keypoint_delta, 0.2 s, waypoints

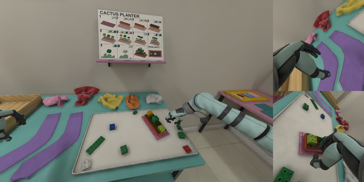R 235 422 363, 0 100 1, -98 0 19, 8, tips 14 25 90, 14 55 92, 5 36 62. L -426 317 215, 0 100 0, 33 0 -95, 53, tips 13 -6 104, 18 -72 106, 3 -72 105. Base. Head -15 18. Camera 504, 3 51 86, 100 -6 0

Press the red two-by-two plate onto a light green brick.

R528518461504501490498501502t500500500i500500500m500500500 L500500500501501496498501505t500499500i500499500m500500500 B500500500 E500500
